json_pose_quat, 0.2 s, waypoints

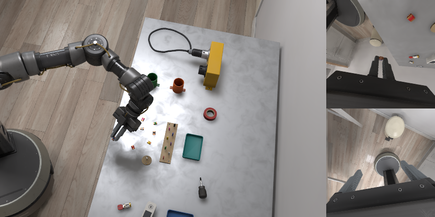R 456 36 275, 0 0 -100, 0 -100 0, 110. L 369 609 118, 27 -67 -69, 93 37 0, 12. Camera 1025 443 1559, -43 25 -87, 40 92 6
{"right": {"position": [0.456, 0.036, 0.275], "rotation": [0.000, 1.000, 0.000, 0.000], "gripper": 0.110}, "left": {"position": [0.369, 0.609, 0.118], "rotation": [0.324, 0.517, 0.761, -0.219], "gripper": 0.012}}

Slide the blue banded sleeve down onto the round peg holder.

{"left": {"position": [0.367, 0.609, 0.120], "rotation": [0.325, 0.513, 0.765, -0.216], "gripper": 0.000}}
